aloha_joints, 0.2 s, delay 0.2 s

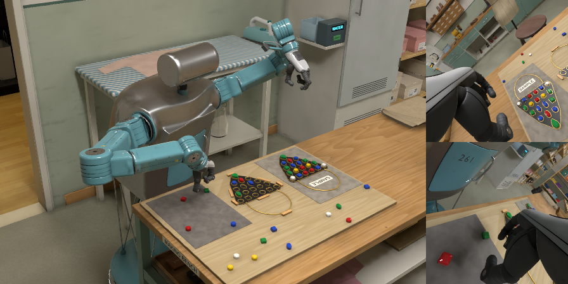R joints 127 66 -104 134 120 -56 -36, 375 -159 880, 1 0 -100, -11 99 0, 21, tips 17 21 107, 17 72 107, 7 44 74. L joints 134 65 -61 114 99 -105 41, 451 291 1116, 0 -1 -100, -98 19 -1, 21, tips 16 -22 107, 17 -72 108, 6 -44 74. Torso joints 141. Base. Camera 1322 -1333 1842, -54 70 -46, 79 62 1
[2.336, 1.138, -1.062, 1.987, 1.730, -1.827, 0.715, 0.22, 0.016, -0.022, 0.107, 0.017, -0.072, 0.108, 0.006, -0.044, 0.074, 2.222, 1.159, -1.807, 2.345, 2.091, -0.984, -0.636, 0.22, 0.017, 0.021, 0.107, 0.017, 0.072, 0.107, 0.007, 0.044, 0.074, 0.141, 0.000, 0.000, 0.000]

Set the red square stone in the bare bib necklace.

[2.335, 1.138, -1.062, 1.987, 1.729, -1.827, 0.715, 0.22, 0.016, -0.022, 0.107, 0.016, -0.072, 0.108, 0.006, -0.044, 0.073, 2.141, 1.319, -1.804, 2.390, 2.155, -1.139, -0.975, 0.22, 0.017, 0.021, 0.107, 0.017, 0.072, 0.107, 0.007, 0.044, 0.074, 0.141, 0.000, 0.000, 0.000]
